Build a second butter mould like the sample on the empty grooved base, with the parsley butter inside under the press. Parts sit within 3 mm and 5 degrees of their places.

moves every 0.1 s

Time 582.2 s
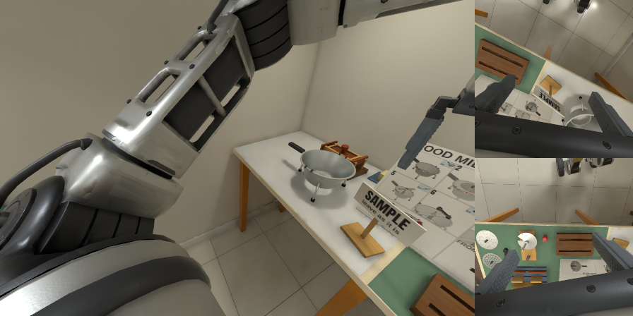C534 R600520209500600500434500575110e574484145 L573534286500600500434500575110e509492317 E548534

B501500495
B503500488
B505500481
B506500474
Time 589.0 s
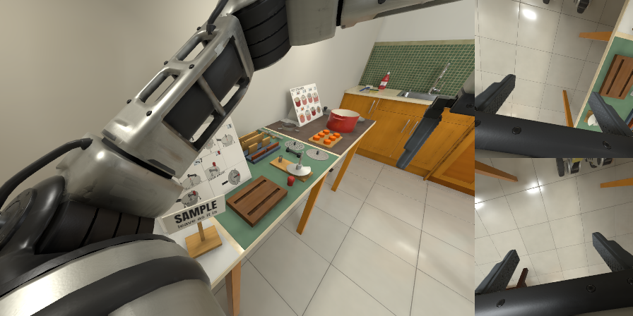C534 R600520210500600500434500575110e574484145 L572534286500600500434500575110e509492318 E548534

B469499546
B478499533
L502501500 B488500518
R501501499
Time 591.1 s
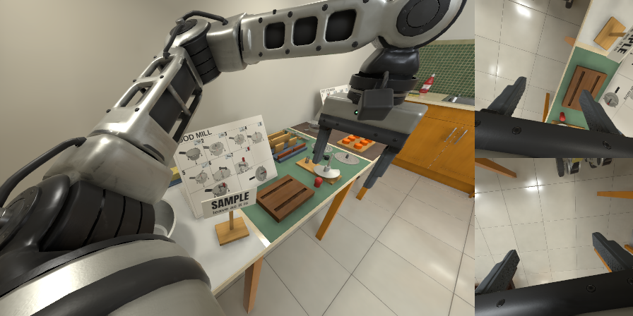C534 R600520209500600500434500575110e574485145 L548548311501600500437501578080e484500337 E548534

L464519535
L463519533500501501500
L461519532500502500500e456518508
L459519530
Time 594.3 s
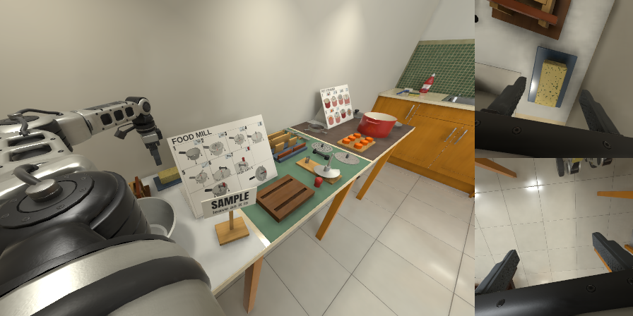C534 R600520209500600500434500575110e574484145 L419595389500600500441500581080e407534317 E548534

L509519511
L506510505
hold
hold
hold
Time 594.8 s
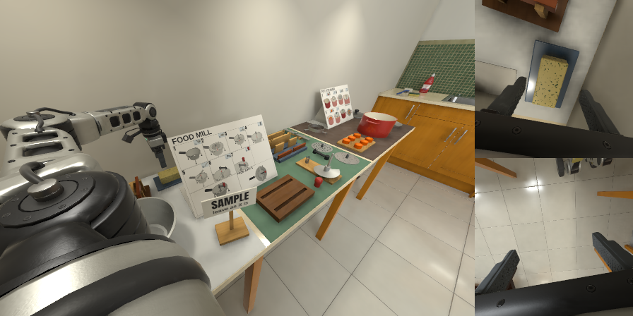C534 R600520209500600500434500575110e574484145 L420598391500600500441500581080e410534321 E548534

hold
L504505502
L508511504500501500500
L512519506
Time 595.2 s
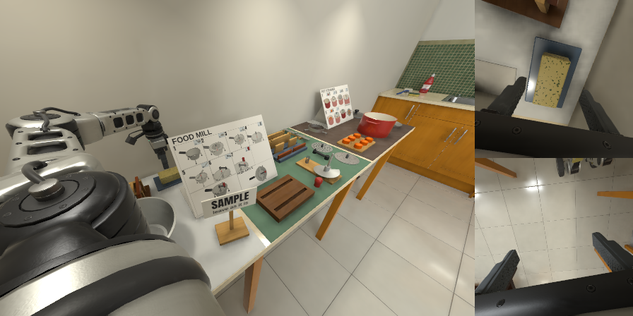C534 R600520209500600500434500575110e574484145 L423602393500600500442500582080e411534322 E548534

L514525507500501500500
L511528506500501500500
L506526504
L503524501
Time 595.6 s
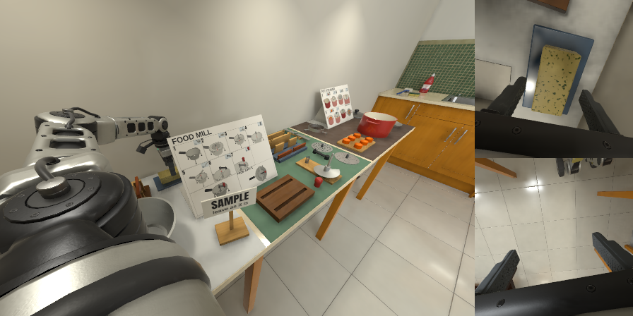C534 R600520209500600500434500575110e574484145 L427613395500600500443500582080e415535327 E548534

L501522500
L500519500
L500515500
L500509500
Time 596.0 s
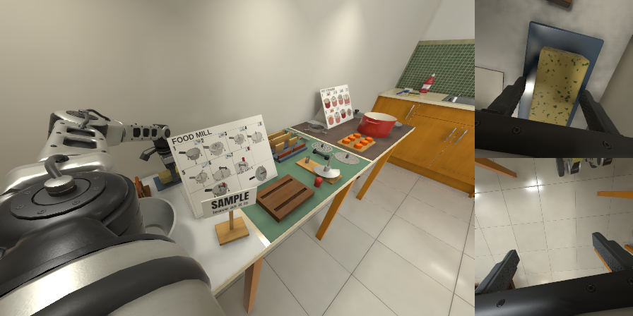C534 R600520209500600500434500575110e574484145 L427621394500600500443500582080e418536329 E548534

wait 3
L500499500500500500497
hold
L500500500
hold
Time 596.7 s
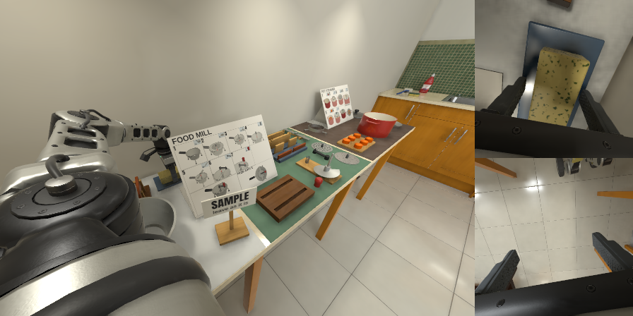C534 R600520209500600500434500575110e574484145 L427621394500600500443500582080e418536329 E548534

hold
L500500500500500500497
hold
L500500500500500500497
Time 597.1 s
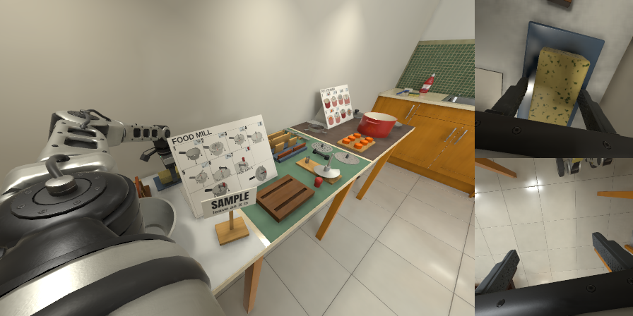C534 R600520209500600500434500575110e574484145 L427621394500600500443500582074e418536329 E548534

hold
L500500500500500500497
hold
L500500500500500500497
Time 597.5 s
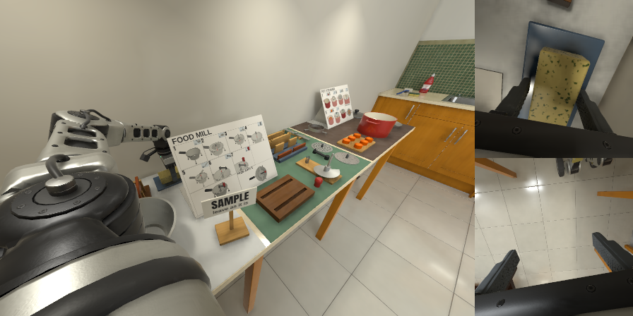C534 R600520209500600500434500575110e574484145 L427621394500600500443500582068e418536329 E548534

hold
L500500500500500500497
hold
L500500500500500500497
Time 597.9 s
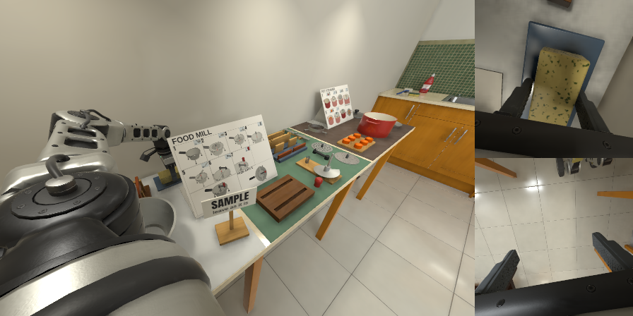C534 R600520209500600500434500575110e574484145 L427621394500600500443500582062e418536329 E548534

hold
L500500500500500500497
hold
L500500500500500500497
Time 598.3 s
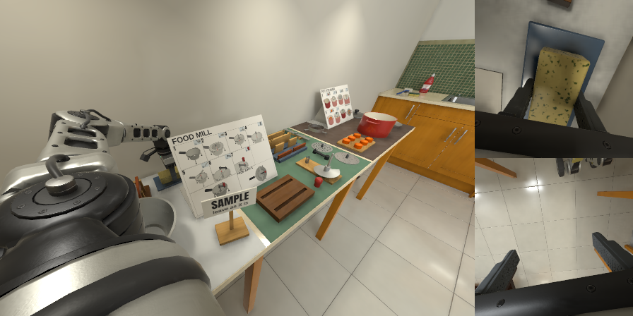C534 R600520209500600500434500575110e574484145 L427621394500600500443500582056e418536329 E548534

hold
L500500500500500500497
hold
L500500500500500500497
hold
L500500500500500500497
L500496500
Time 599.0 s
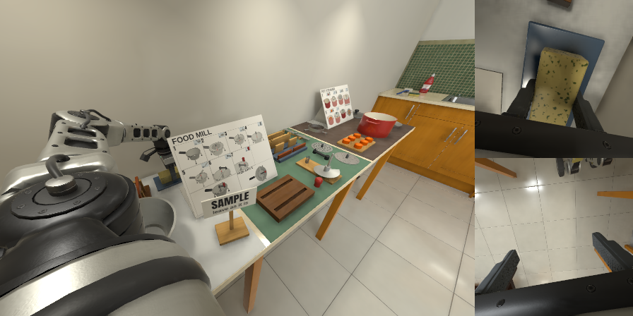C534 R600520209500600500434500575110e574484145 L427621394500600500443500582051e418536329 E548534

L500488500500500500497
L501476500
L501465500
L501455500
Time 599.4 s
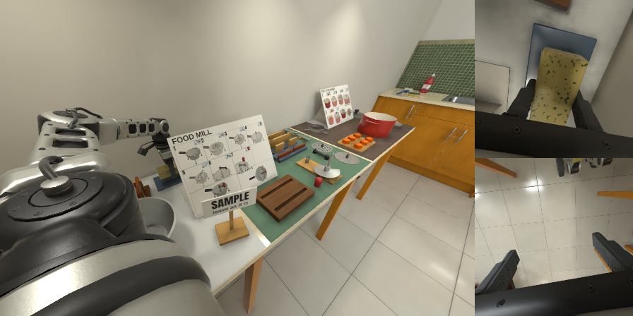C534 R600520209500600500434500575110e574484145 L427612394500600500443500582050e415535327 E548534

L501450500
L503447500
L506447501
L508447501
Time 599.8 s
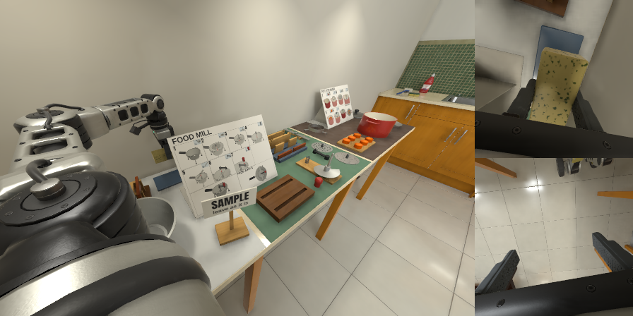C534 R600520209500600500434500575110e574484145 L428589395500600500443500582050e413534324 E548534

L510447501
L514448502
L518449502
L517459502
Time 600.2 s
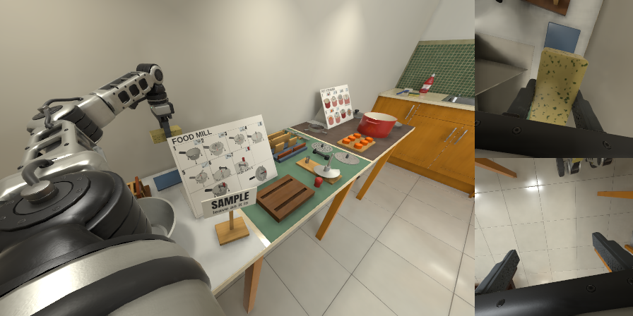C534 R600520209500600500434500575110e574484145 L434567395500600500443500582050e417532328 E548534

L512477502
L508490501
L506493501
L506492501
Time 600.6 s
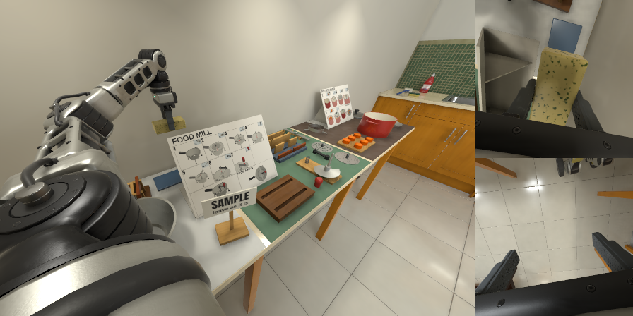C534 R600520209500600500434500575110e574484145 L438560396500600500443500582050e421532331 E548534

L507492501
L507492501
L506492500
L506492500
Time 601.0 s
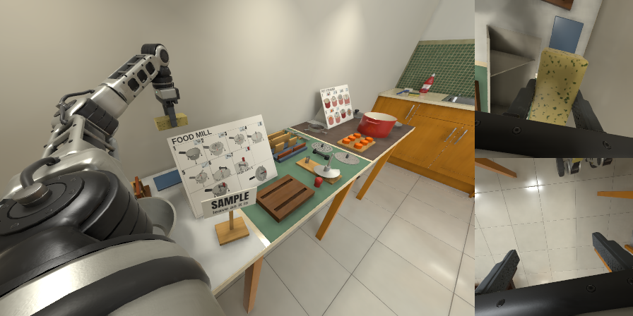C534 R600520209500600500434500575110e574484145 L440557396500600500443500582050e423531333 E548534

L507493501e505496503
L507493501e505495502
Re500500499 L512490501e504486502
L528483503e512479505
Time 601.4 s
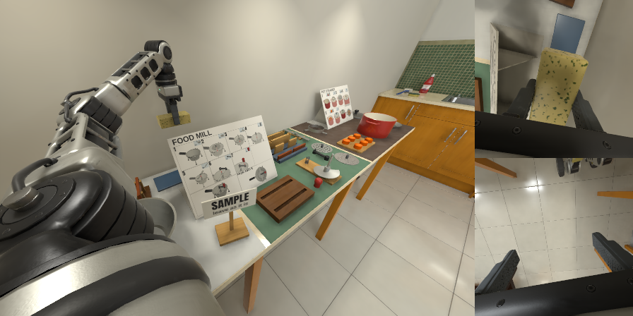C534 R600521209500600500434500575110e574485145 L444555396500600500443500582050e424530334 E548534

L545477506
L557477507
L557487504
L553500502
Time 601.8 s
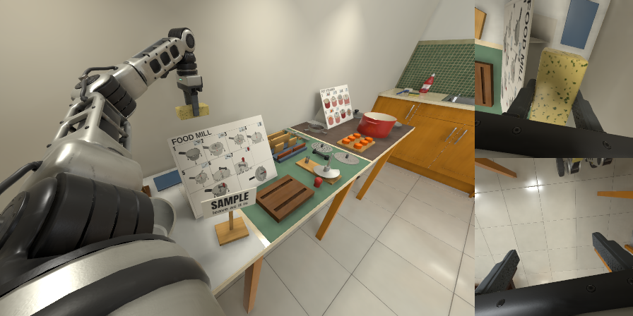C534 R600520209500600500434500575110e574485145 L464548399499600500443500582050e435520339 E548534

L553501499
L554500494
L554499489500499499500
L552499485e521492504
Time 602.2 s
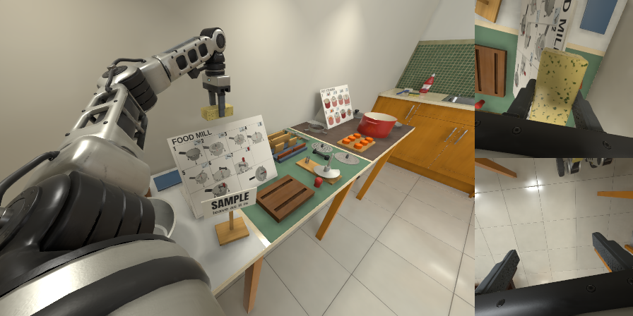C534 R600520209500600500434500575110e574485145 L487548396500600500442500582050e446517342 E548534

L550500481e520492503
L548499476500500500500e518493502
L546499472
L544499468
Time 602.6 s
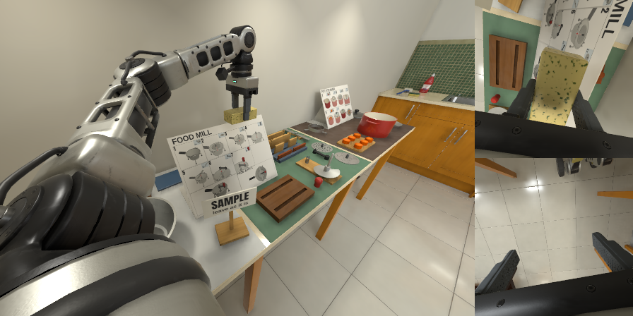C534 R600520209500600500434500575110e574484145 L508548386500600500442500581050e454514343 E548534

L542502466
L540506465
L538513466e515498501
L535522468e514500501
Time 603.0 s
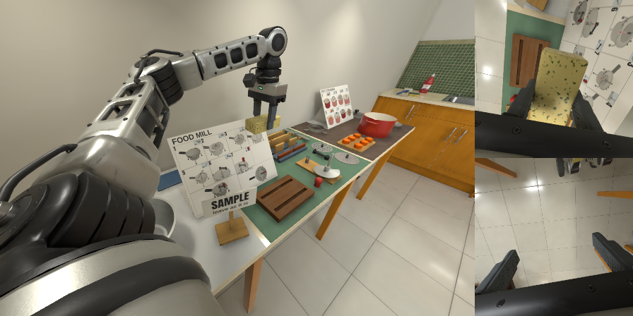C534 R600520209500600500434500575110e574484145 L525551371500600500442500581050e461513344 E548534

L530531472
L525539477
L520545482
L514549487500499500500
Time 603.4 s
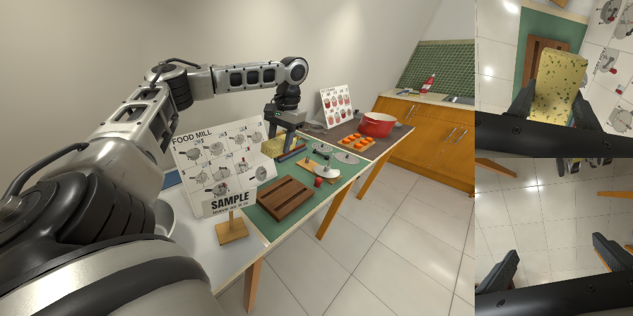C534 R600520209500600500434500575110e574484145 L537567361500600500442500581050e467517345 E548534

L510551491
L507552494
L505551496
L502548497
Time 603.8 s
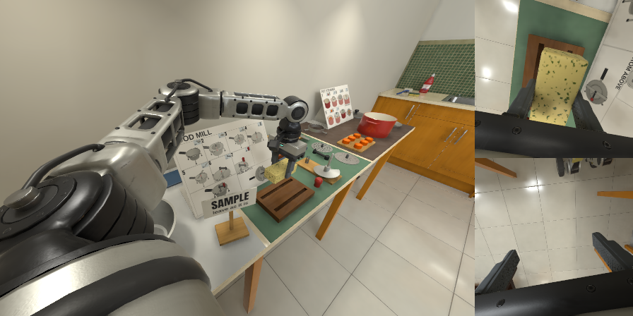C534 R600520209500600500434500575110e574484145 L540589358499600500441500581050e470526346 E548534

L501541499
L500529500e502508500
L500518500
L500507500
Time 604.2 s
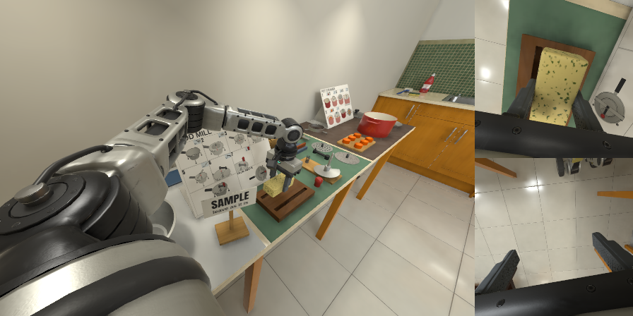C534 R600520209500600500434500575110e574484145 L540603358500600500441500581050e471530347 E548534

hold
hold
hold
L506503504
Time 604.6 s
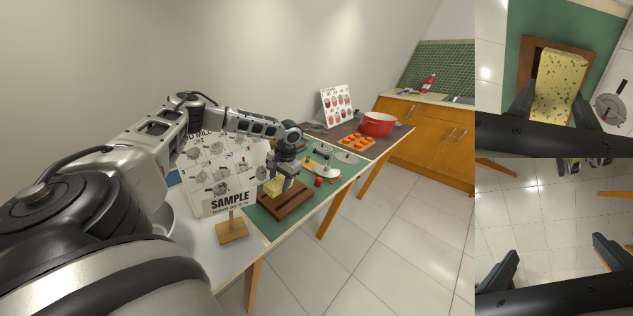C534 R600520209500600500434500575110e574484145 L540603358500600500441500581050e471531347 E548534

L512508508
L518513512
L521517514
L518519512
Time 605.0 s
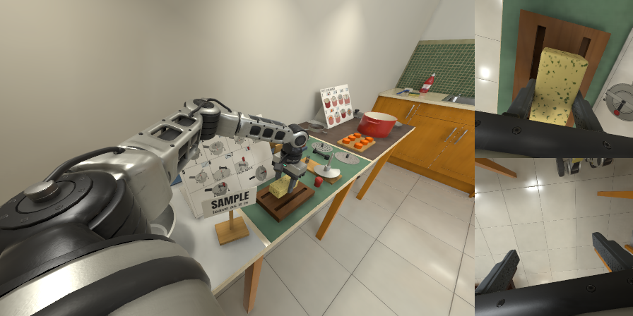C534 R600520209500600500434500575110e574484145 L548610363499600500441500581050e480534346 E548534

L513520509500500500500
L507518505
L502514501
L500507500
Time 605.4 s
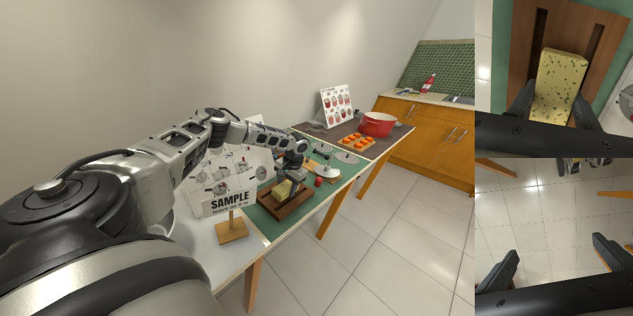C534 R600520209500600500434500575110e574484145 L551617365499600500441500581050e486539344 E548534

hold
L500500500500500500497
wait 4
L500501500500500500518
hold
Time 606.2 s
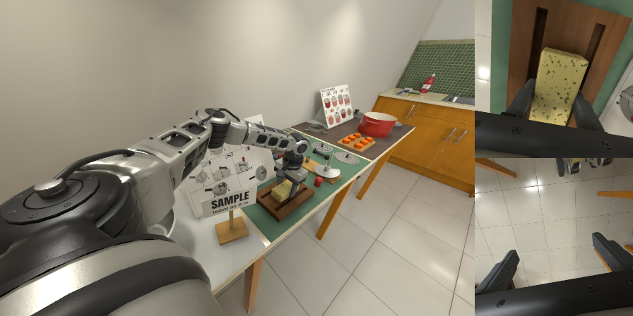C534 R600520209500600500434500575110e574484145 L551617365500600500441500581067e486539344 E548534

hold
hold
L500496500
L500488500
L498477500e494486502
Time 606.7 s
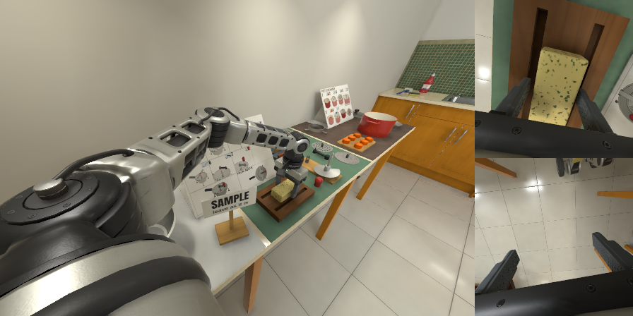C534 R600520209500600500434500575110e574484145 L551615365499600500441500581068e485538344 E548534

L495467500e490481503
L490462499e484479503
L484461499
L484467499500500500500
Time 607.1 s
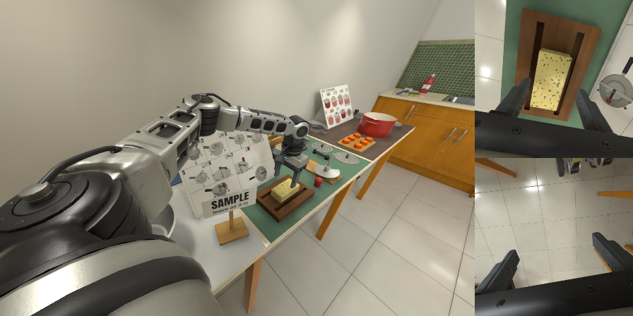C534 R600520209500600500434500575110e574484145 L546600364500600500441500581068e478530346 E548534

L488476499
L492486499500500500500
hold
hold
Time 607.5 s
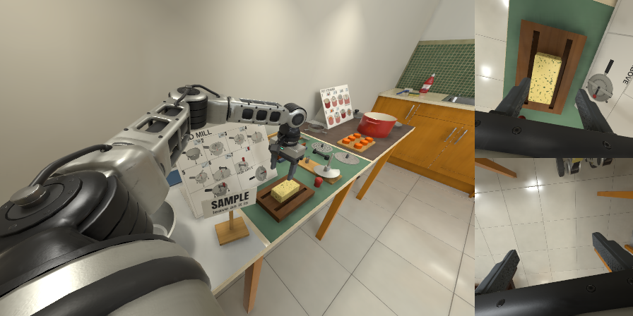C534 R600520209500600500434500575110e574484145 L543593364500600500441500581068e474528346 E548534

hold
hold
B500500499
B500500490
B500500473
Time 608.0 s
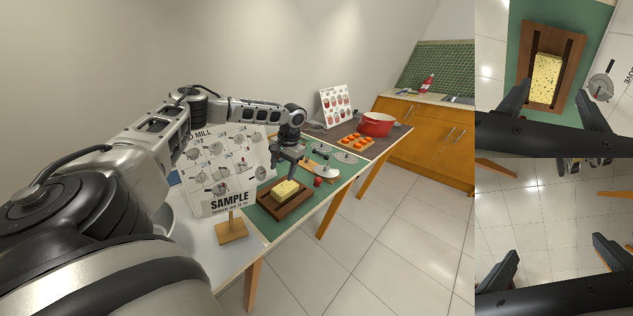C534 R600520209500600500434500575110e574484145 L543593364500600500441500581068e474528346 E548534

R500500499 L501500499 B500500455
B500500443
L502499499 B500500438
R500500499 B500500440
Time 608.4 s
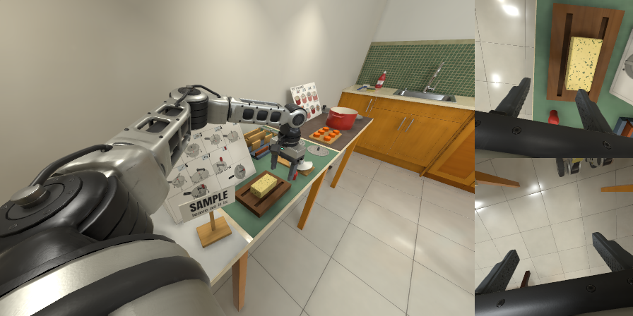C534 R600520209500600500434500575110e574485145 L543593364500600500441500581068e474528346 E548534

L500500500 B500500450
R500500500 B500500465
B500500484
R500500502 L498500501 B504500496
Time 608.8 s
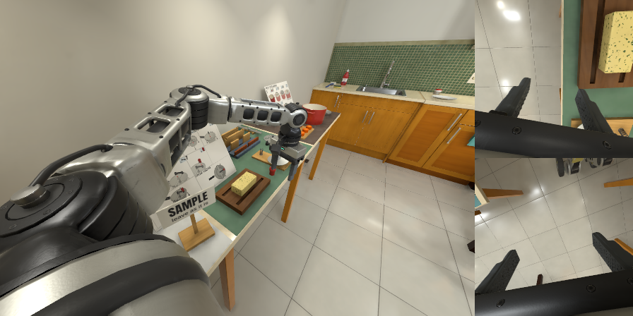C534 R600520209500600500433500575110e574485145 L543593364500600500441500581068e474528346 E548534

B511500498
L500501501 B520500493
B529500489
B537499486
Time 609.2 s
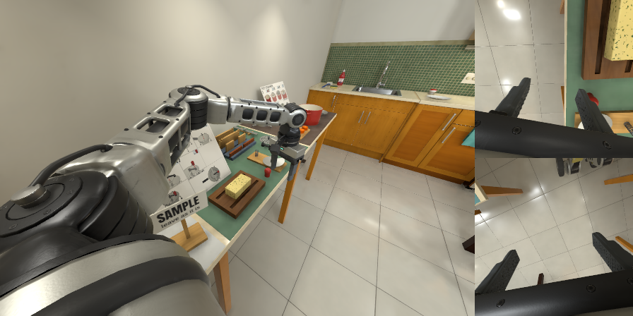C534 R600520209500600500434500575110e574485145 L543593364500600500441500581068e474528347 E548534

B544499483
B550499480
B556499478
B561499476
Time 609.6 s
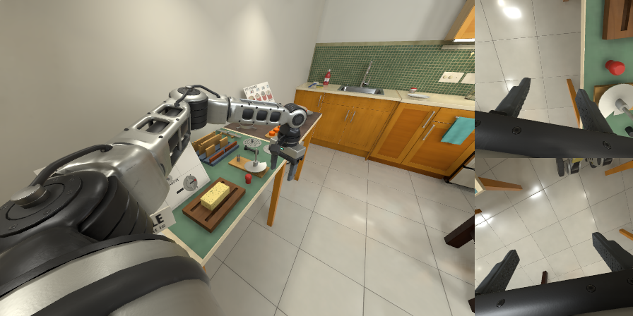C534 R600520209500600500434500575110e574485145 L543593364500600500441500581068e474528346 E548534

B566499475
L501500500 B569498474
B571498473
L501500500 B571498472
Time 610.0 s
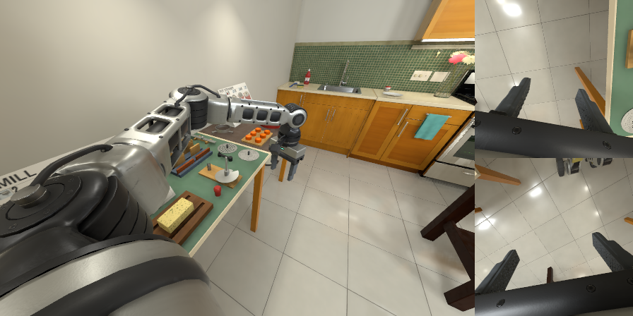C534 R600520209500600500434500575110e574484145 L543593364500600500441500581068e474528346 E548534

B571498472
B570498473
B568499474
B564499475
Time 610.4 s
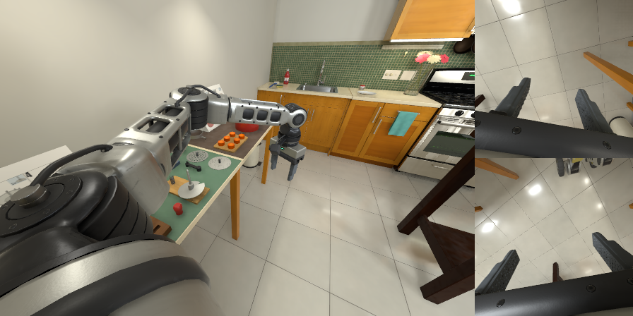C534 R600520209500600500434500575110e574484145 L543593364500600500441500581068e474528346 E548534

B560499477
B555499479
B549499481
L499500500 B542499484
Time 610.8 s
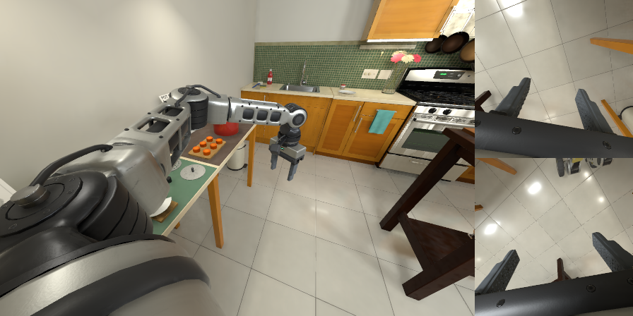C534 R600520209500600500434500575110e574484144 L543593364500600500441500581068e474528346 E548534

B535499487
B527500490
B519500493
B510500496
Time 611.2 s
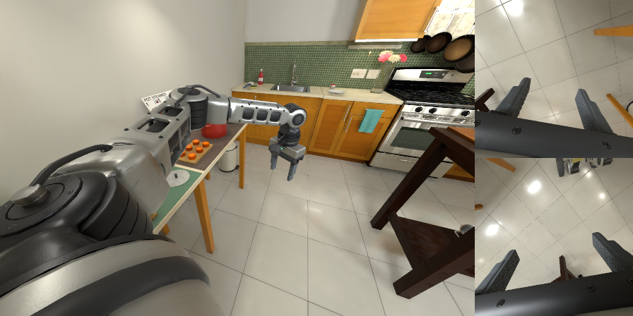C534 R600520209500600500433500575110e574484144 L543593364500600500441500581068e473528346 E548534

B504500500
B504500506
B509500513
B514500521
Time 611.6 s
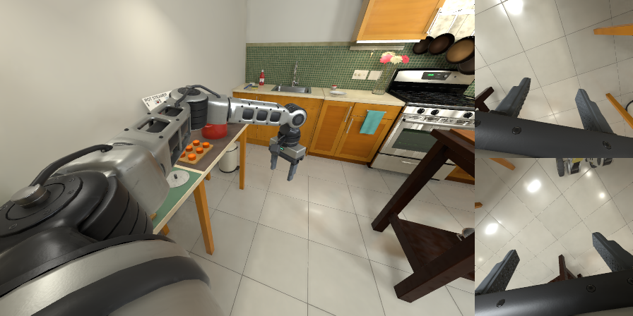C534 R600520209500600500434500575110e574485145 L543593364500600500441500581068e474528347 E548534

L500501501 B520501528
R500500501 B525501535
B529501541
R501500502 B533501548
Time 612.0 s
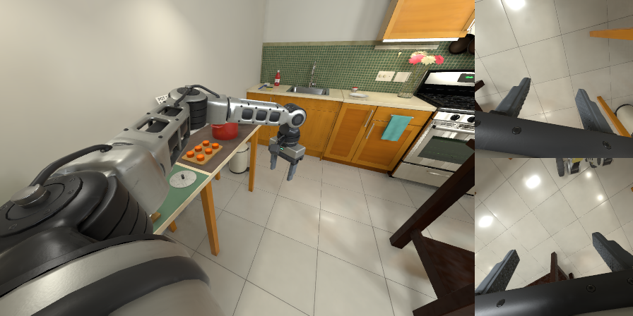C534 R600520209500600500434500575110e574484145 L543593364500600500441500581068e474528346 E548534

L500500501 B537502554
B540502559
B544503564
L500500500500499500500 B547503568
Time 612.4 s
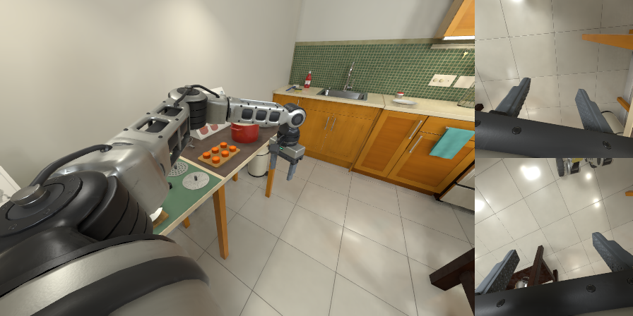C534 R600520210500600500434500575110e574484145 L543593364500600500441500581068e473528347 E548534

R500500501 B550503573
B552504576
L499500500 B555504579
B556504582
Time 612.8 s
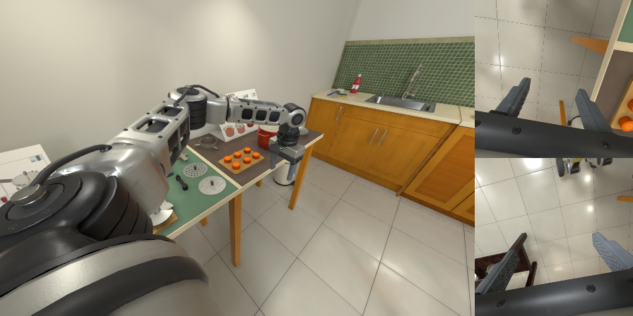C534 R600520210500600500434500575110e574484145 L542593364500600500441500580068e473528347 E548534

R500500501 B557504584
B558505585
B559505586
B559505586
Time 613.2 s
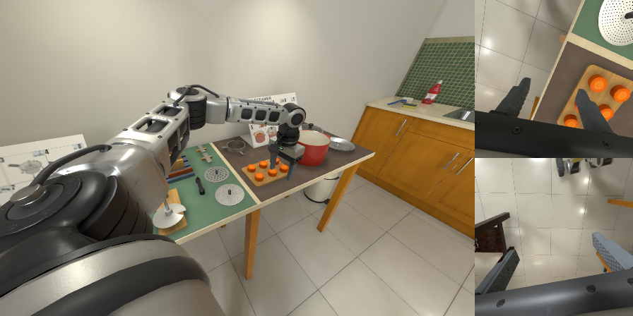C534 R600520210500600500434500575110e574484145 L542593364500600500441500580068e473528346 E548534

B558504585
B557504583
B556504582
B555504580
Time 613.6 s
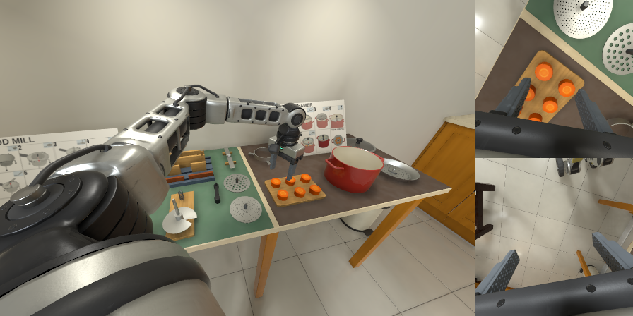C534 R600520210500600500434500575110e574484145 L542593364500600500441500580068e473528347 E548534

B553504577
B550504573
B547503568
B544502564
